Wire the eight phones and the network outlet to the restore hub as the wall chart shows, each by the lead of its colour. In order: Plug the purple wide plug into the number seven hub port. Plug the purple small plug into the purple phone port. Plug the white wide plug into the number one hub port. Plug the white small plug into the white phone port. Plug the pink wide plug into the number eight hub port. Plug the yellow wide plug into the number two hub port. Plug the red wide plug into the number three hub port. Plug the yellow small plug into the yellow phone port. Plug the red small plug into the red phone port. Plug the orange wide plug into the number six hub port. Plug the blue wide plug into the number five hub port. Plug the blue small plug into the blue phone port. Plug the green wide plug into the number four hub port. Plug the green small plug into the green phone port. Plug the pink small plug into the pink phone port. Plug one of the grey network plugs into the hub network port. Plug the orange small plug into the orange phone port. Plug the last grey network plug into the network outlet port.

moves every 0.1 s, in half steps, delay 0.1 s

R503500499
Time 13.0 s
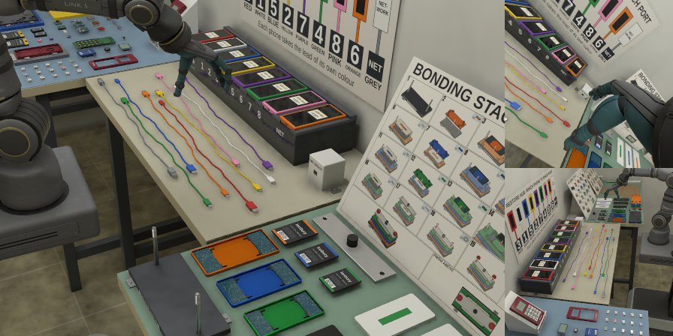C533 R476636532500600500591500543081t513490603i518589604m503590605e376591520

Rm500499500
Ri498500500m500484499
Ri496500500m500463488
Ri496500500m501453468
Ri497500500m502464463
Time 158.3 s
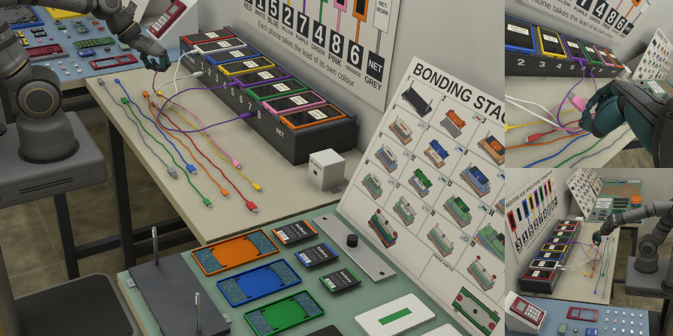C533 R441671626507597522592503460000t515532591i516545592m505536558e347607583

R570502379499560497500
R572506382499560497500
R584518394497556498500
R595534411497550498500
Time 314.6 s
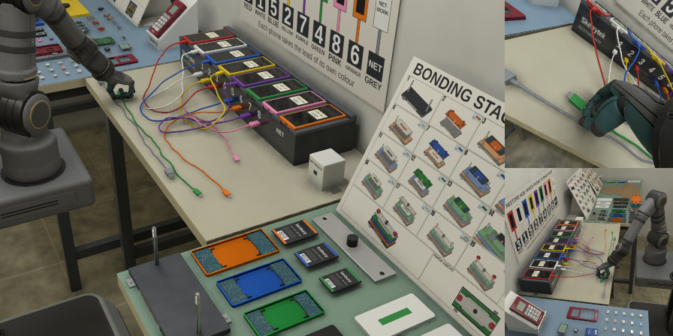C533 R408704654487598517592505539000t516534590i516545591m505536558e376603578

hold
Rm500500497
hold
R502496501
R503488499m500501498
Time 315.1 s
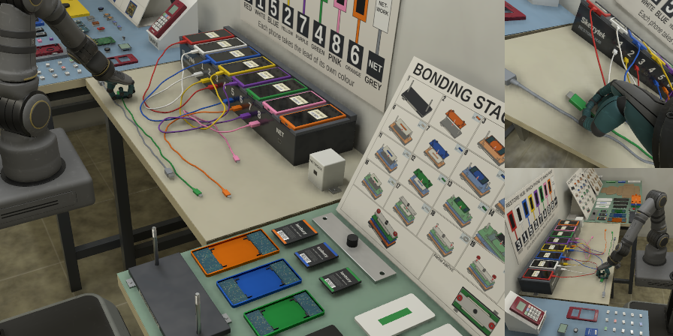C533 R408704654487598517592505539000t516534590i516545591m505536555e376603578

R507468499t502518488i504483488
R516450495502504501500t501514491i503487491
R535440487502520501500t501510494i502490494m500501498
R554440477501538498500t501509495i502491495m500501499
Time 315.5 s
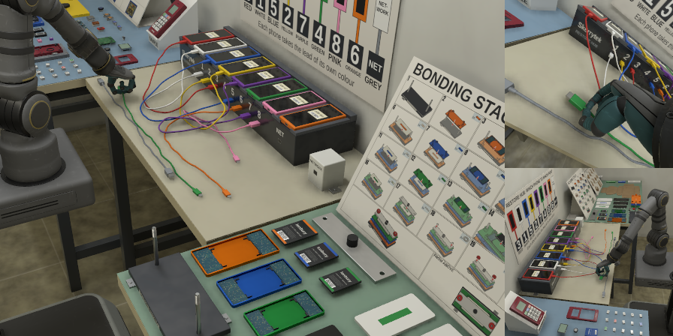C533 R409699654487598518592505538000t516534590i516545591m505537553e375602575

R567450471501556498500t501508495
R571462466501564498500t500506497i501494497m500500501
R572472465501570498500t500504498i501496498m500499503
R572478465501570498500
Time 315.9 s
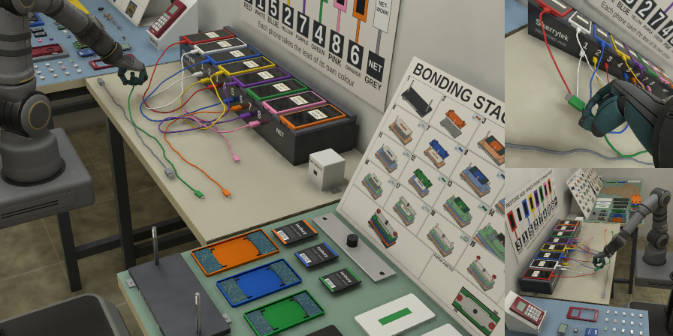C533 R422690648495598522600504502000t515533591i516546592m505538553e375602572

R572482465501570498500m500499504
R571486466501570498500
R571494466501570498500
R571500466500570496500m500500501
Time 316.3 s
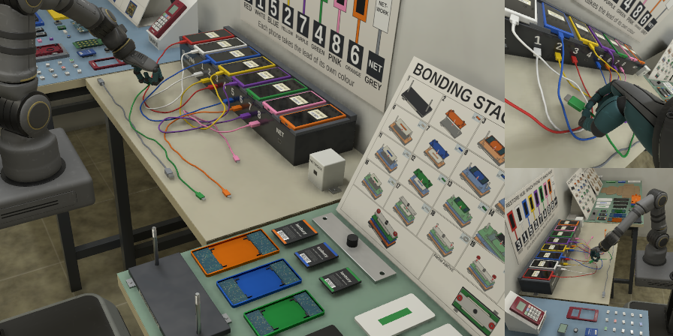C533 R432687643504597522594504466000t515533591i516546592m505537556e377603576

R573506467500570496500m500500501
R573510467500570496500
R578516470499568497500
R582520477499564497500
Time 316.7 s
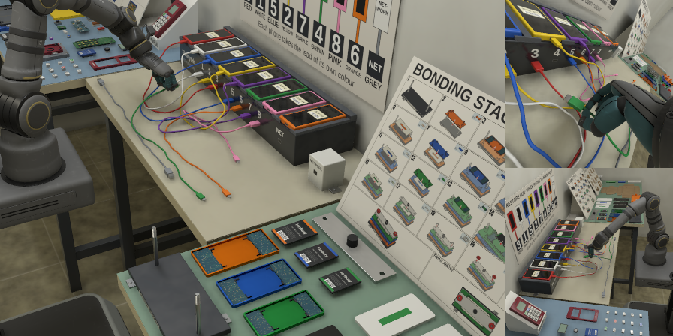C533 R447689637516597518569502427000t515533591i516546592m505537557e385607586

R584524489499550497500m500500501
R582528505499534497500
R577530518
R569526525500508500500m500500501
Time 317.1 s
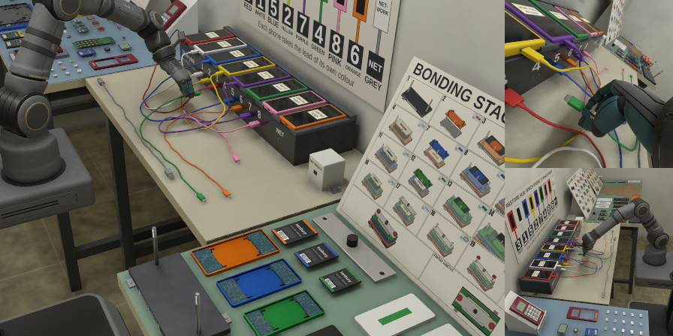C533 R459693637520597513550501413000t515533591i516546592m505537558e392612594

R560520524500502500500
R549514523
R532508516
R520504509
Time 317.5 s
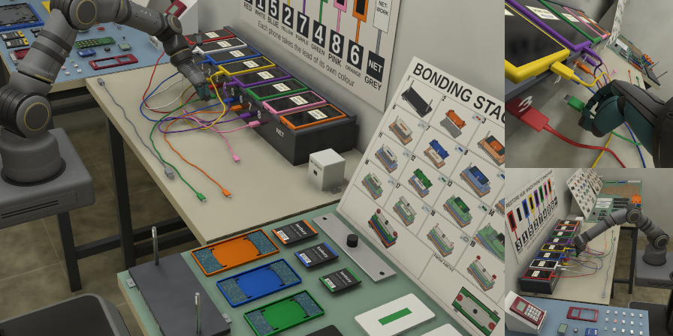C533 R469696641520597512548501412000t515533591i516546592m505537559e398620600

hold
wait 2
Rm500500499
hold
R500498500
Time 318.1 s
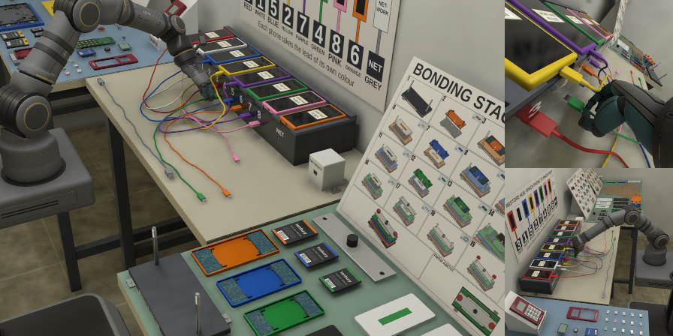C533 R471697642521597512548501412000t515533591i516546592m505537558e400622602

R507492504
R511488509
R516490509
R514494508
hold
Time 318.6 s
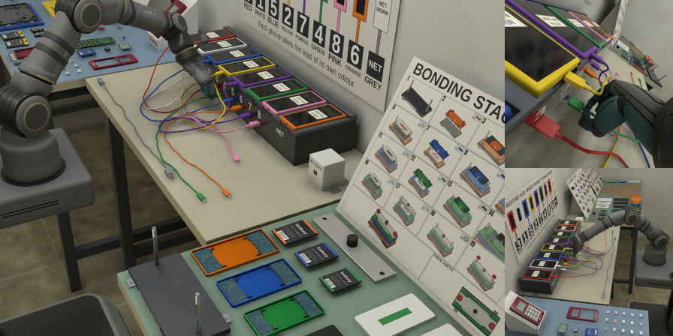C533 R472695643520597512548501412000t515533591i516546592m505537558e401623603

R506498501
hold
R504500500
hold
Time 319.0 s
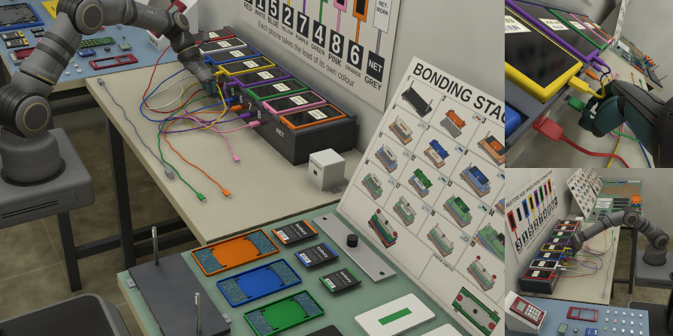C533 R473695643520597512548501412000t515533591i516546592m505537558e401623603

Rm500500501
hold
R503500502
R506502506
R509504509
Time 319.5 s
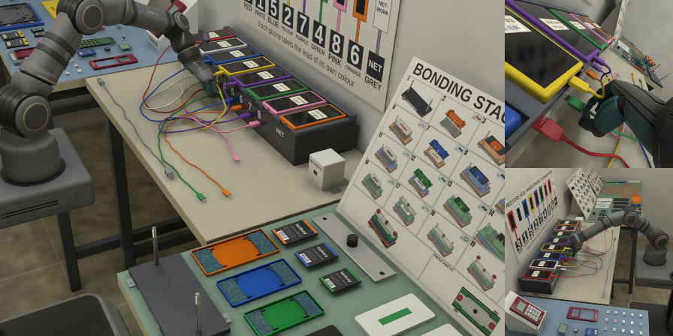C533 R473695644521597512548501412000t515533591i516546592m505537559e401624603

R514504512
R517502514
R522500514
R523500515
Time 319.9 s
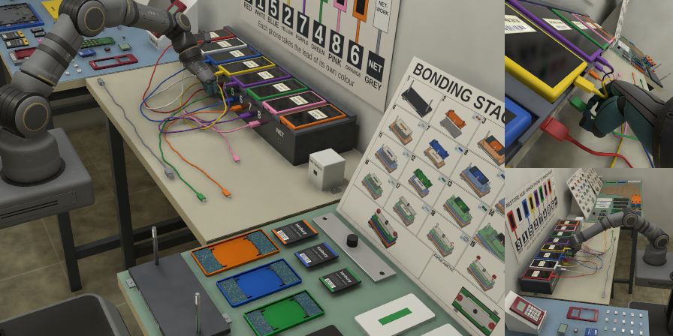C533 R474696645520597512548501412000t514534591i516546592m505537559e403626604

Rt501505497i501493496
Rt501506497
R510500506i502491496m500500499
R506500501t502506496i502491495
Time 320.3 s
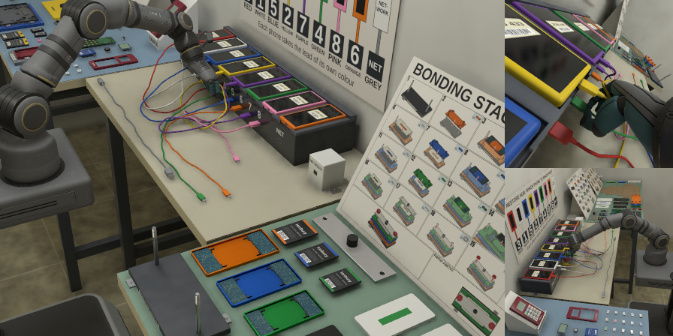C533 R475696645520597512548501412000t514535590i515548592m505537559e403627605

R503500499t502507496i502490495
R504500497
Rt502508495i502489494m500500499
R503500499
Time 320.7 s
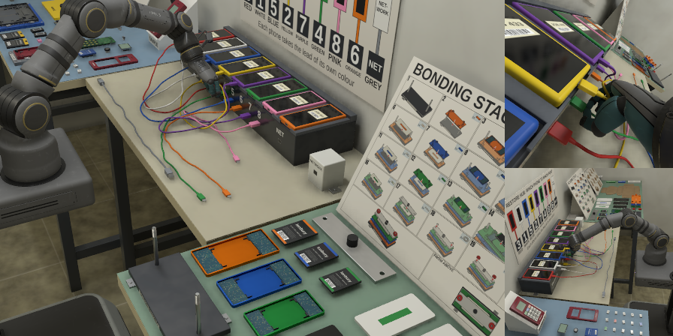C533 R475696645521597512548501412000t514534590i516547592m505537558e403626604

Rt502510494i502489493
hold
Rt502511493i502488492m500500499
hold
R503500499t500506495i500492494m500500501
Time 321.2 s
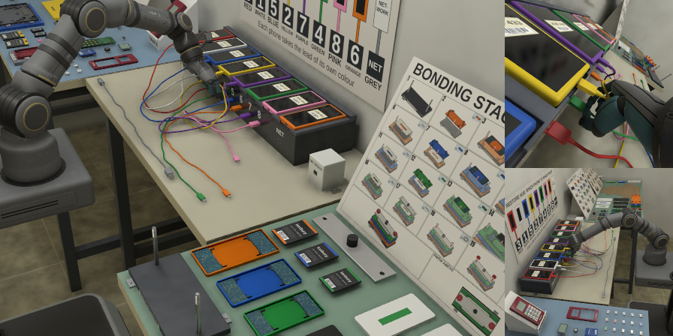C533 R475696645521597512548501412000t515534590i517547592m505537557e403626604

Rt500497500i499501498m500500504
Rt500490500i499509499m500500505
R497496496t500489501i499510500m500500504
R490482492t500489501i499510501
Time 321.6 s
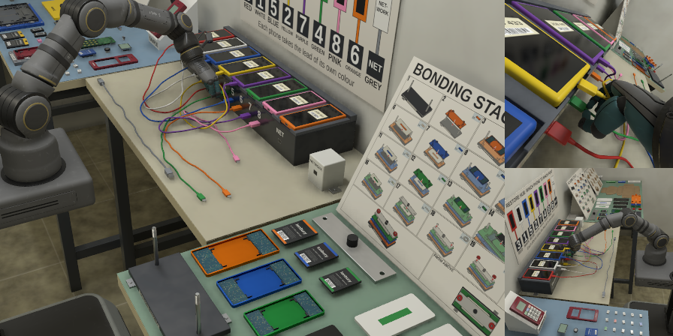C533 R475696645521597512548501412002t515529590i515551591m505536561e402626604

R478466486t500496500i499506500m500500501
R462446479500498500500i499504500
R454434476499496502500i499500500
R472424493500492504500i500498500
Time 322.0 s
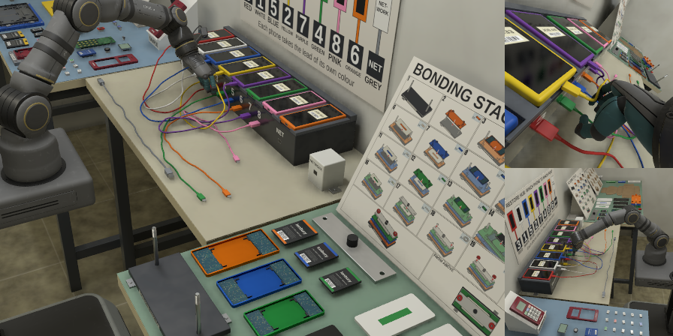C533 R470688642521597513549501413012t515523590i514559591m505536562e398619600

R499426513499488506500i500497500
R524444527499490506500
R534468526
R529486518499498502500
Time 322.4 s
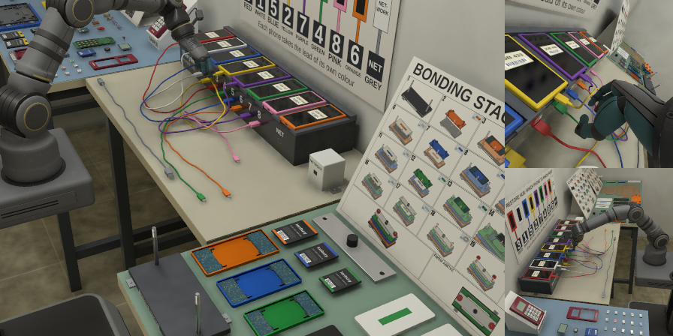C533 R471678645517598513554502416011t515523590i514556591m505536562e398619599

hold
R508498502500498500500
hold
hold
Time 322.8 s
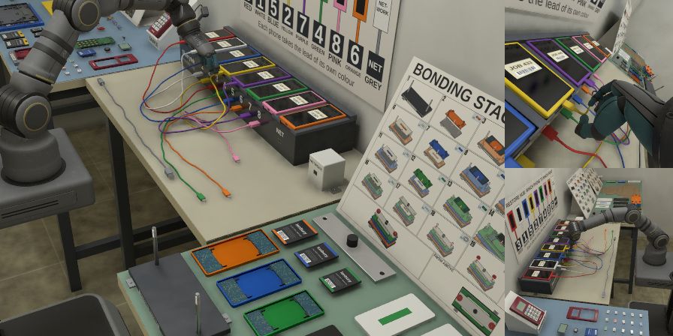C533 R473678647516598513554502416011t515523590i514556591m505536562e400621601

hold
R510510506500502500500
R519520511500504500500t500505498i501495498m500500499
R519526511t500501500i500498500m500500501
R511524504t500504499i501495499m499500500
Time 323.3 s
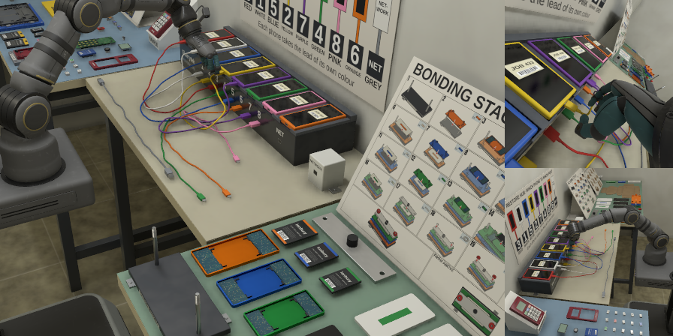C533 R474679647516598513554502416010t515523590i515555591m505536562e401622602

R504516500t501511496i502490495m500500498
Rt500500501i500499500m500501500
Rt500497501i499504502m500500501
Rt500495502
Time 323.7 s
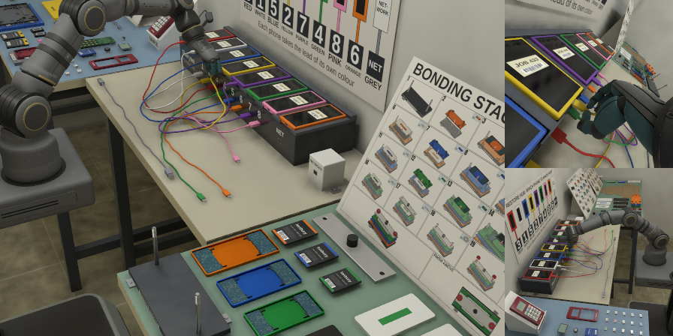C533 R475682648517598513553502415000t515529589i516548588m505537561e402625603

Rt500497501
Rt500499501
hold
Rt500502500i500497500
R498498499t500505500i501495500
hold
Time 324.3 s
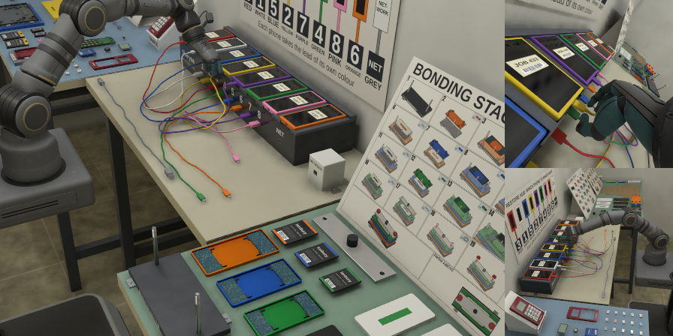C533 R476682648517598513553502415007t515525591i515553592m505536562e402625603

Ri501495500
R498500499i500495500
Rt500502500i500495500
Rt500503500i500499500
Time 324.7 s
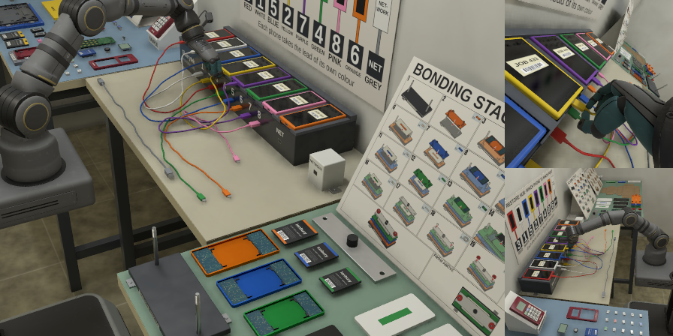C533 R475682648517598513553502415000t515529591i516547592m505536562e402624603

R501498498t501503498i501496498
Rt501510494i502489494m500500498
Rm500500497
hold
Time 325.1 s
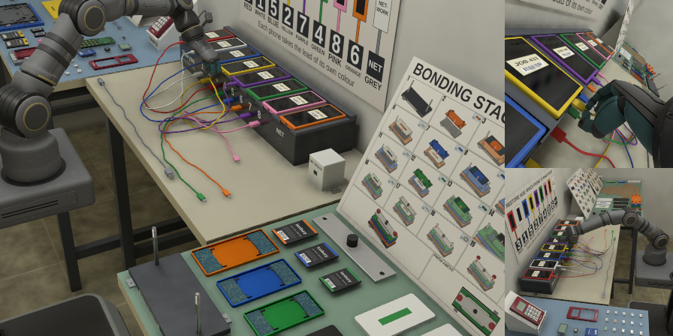C533 R475682648517598513553502415000t515531590i516545591m505536562e402624603

Rm500500497
Rm500500497
Rt501510495
Rm500500497
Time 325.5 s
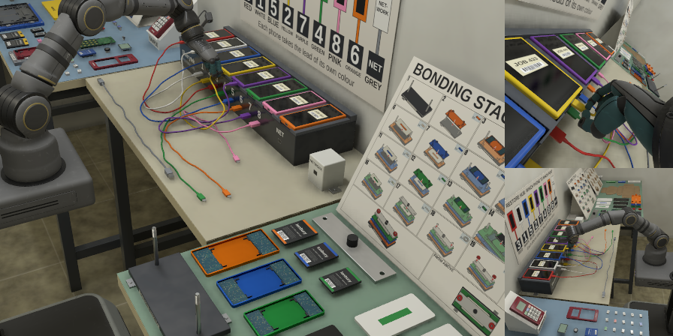C533 R475682648517598513553502415000t515531590i517544592m505536557e402624603

R503500504
R504502509
R509502512t501511494i502489493m500500498
R512502511t502513493i502488492
R513500510t502514492i502487491m500501498
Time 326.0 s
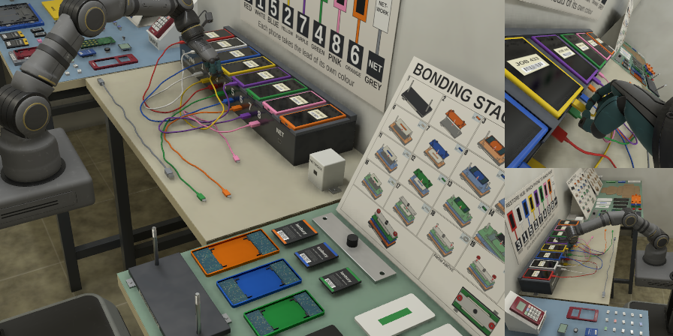C533 R475682649517598512553502415000t514532590i516544592m505536555e402625604

Rt502511494i502489493m500501499
R510502503m500501501
R506502501m500500502
R505502498t502512493i502488492
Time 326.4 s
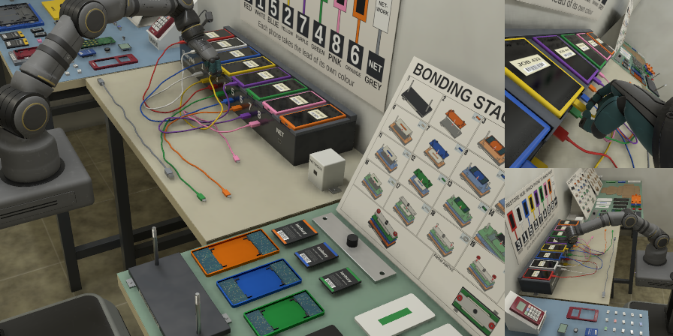C533 R475682649517598512553502415000t514532590i516544592m505537553e403626605

R504502497t502513493
Rt502513492i502487491
hold
Rt503514491i503486490
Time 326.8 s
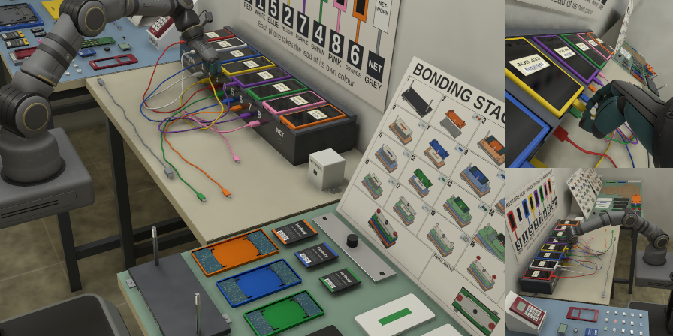C533 R475682649517598513553502415000t514532590i516544592m505537555e402625604

hold
Rt503515491i503485490
Rt503516490i503485489
hold
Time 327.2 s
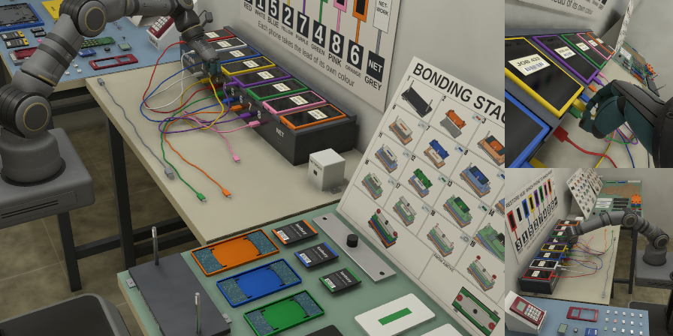C533 R475683649517598513553502415000t514532590i516544592m505537555e402625604

Rt503517489i503484488m500500499
hold
R507500504500504500500t504518488i504483487
R512500507500506500500
R515500510500508500500t504519487i504482486
R518498512500508500500
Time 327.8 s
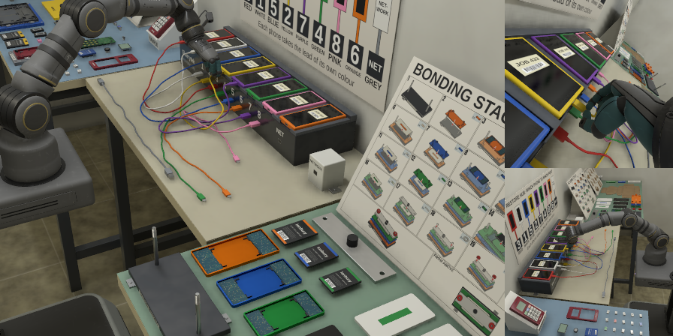C533 R475683649517598512552502414000t514532590i516544591m505537554e403626605

Rt504520486i504481485m500501499
R517500507
R512500502
R507502499
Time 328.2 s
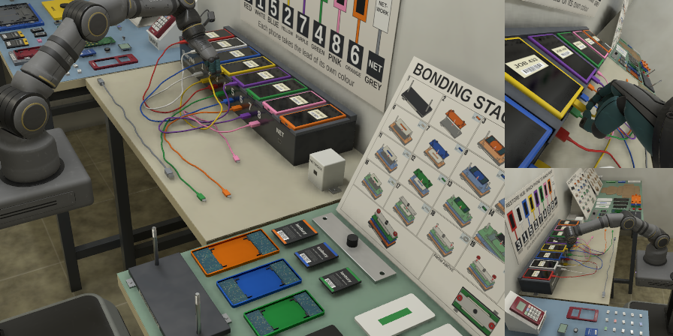C533 R475682650517598511548501412000t513532590i516544592m505538553e404629606

R505502496
hold
R504500497
hold
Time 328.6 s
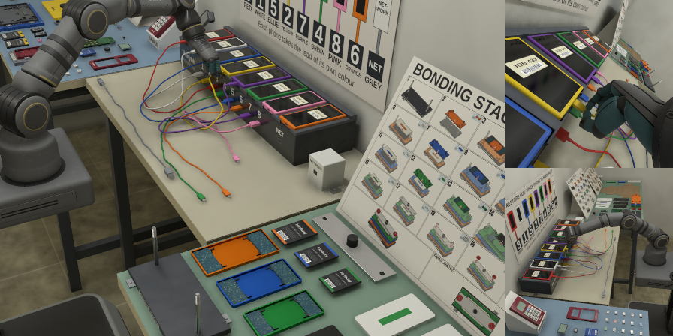C533 R475682649517598511548502412000t513532591i516543592m505538553e403627605

hold
Rt505521485i505481484
Rt504517489i504485488m500499501
R503500499t502506495i501497495m500500502
Rt501494500i499509499m500497506
Rt501490501i499512500m500499507
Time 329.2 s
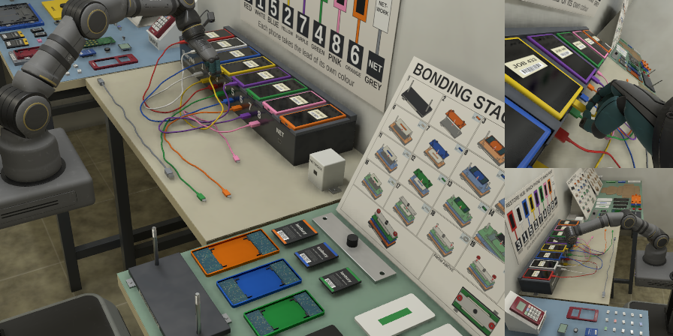C533 R475682649517598511548501412000t513532590i516544591m505538554e403627605

Rt501489502i498513501m500500503
Rt501491501i499507501m500500502
Rt500496500i499502501m500500503
Rt500500499i500499500m500500503
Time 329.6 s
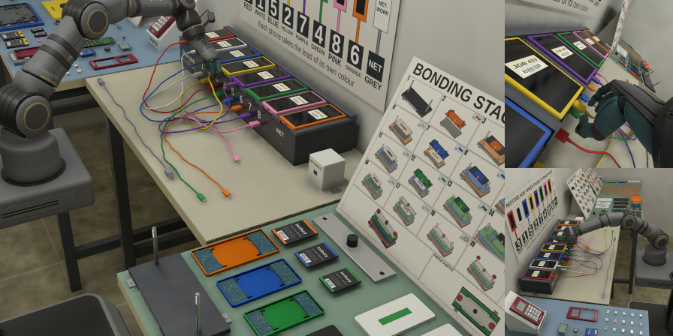C533 R475682649517598511548501413012t515522591i514557591m505537559e403627605

Rt500502499
R498498499
R491486495
R481468489t500501500
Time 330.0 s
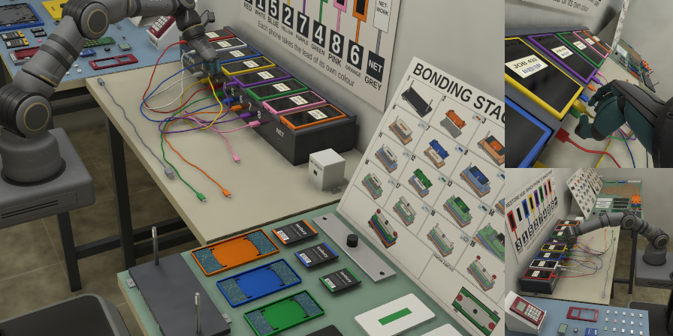C533 R475682649517598511548501413011t515522590i514556591m505536562e403627605

R476462461502510501500
R475470426502522501500
R481490391502536501500
R490508371500546500500
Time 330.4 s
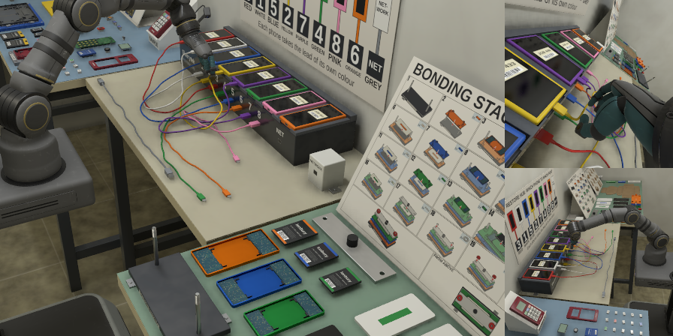C533 R471677642518598511542502409011t515523590i514556591m505536562e400621601

R496522363500552500500
R501526359500554500500
R501528359501554503500
R501526359501552503500
